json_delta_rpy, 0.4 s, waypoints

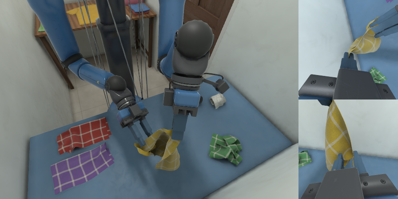R 518 -30 978, 93 22 -30, 28 -94 19, 29. L 573 33 1094, 50 -25 -83, -75 36 -56, 2. Base. Camera 694 -95 1444, -57 22 -79, 33 94 2

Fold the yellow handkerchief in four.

{"right": {"position": {"x": -0.4, "y": 0.0, "z": 0.6}, "grip": 0.00}, "left": {"position": {"x": 0.8, "y": 0.5, "z": 0.4}, "rotation": {"roll": 0.0, "pitch": 0.0, "yaw": 0.1}, "grip": 0.00}, "base": {"forward": 0.0, "left": 0.4, "turn_left": 0.0}}
